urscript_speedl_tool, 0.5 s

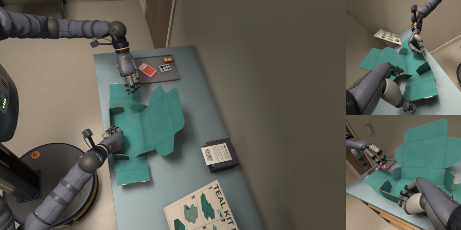R -130 960 455, -27 64 72, 94 0 35, 0, tips 16 40 123, 23 53 125, 3 52 125, -12 51 120, -28 51 108. L -86 891 656, 7 99 -13, -39 15 91, 94, tips 15 9 124, 21 -100 126, 4 -102 125, -12 -103 122, -27 -99 105. Camera 1873, 12 86 49, 99 -14 0

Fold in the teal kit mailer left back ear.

speedl(in_tool([0.000, 0.000, 0.000, 0.00, 0.00, 0.00]), a=5) # right
rq_move(255) # right
set_thumb([0.000, 0.000, 0.000]) # right
set_index([0.000, 0.000, 0.000]) # right
set_middle([0.000, 0.000, 0.000]) # right
set_ring([0.000, 0.000, 0.000]) # right
set_little([0.000, 0.000, 0.000]) # right
speedl(in_tool([0.043, -0.037, -0.012, 0.14, -0.19, 0.29]), a=5) # left
rq_move(128) # left
set_thumb([0.000, -0.040, 0.001]) # left
set_index([0.000, 0.033, 0.000]) # left
set_middle([0.000, 0.037, 0.000]) # left
set_ring([0.000, 0.039, 0.000]) # left
set_little([0.001, 0.046, 0.006]) # left
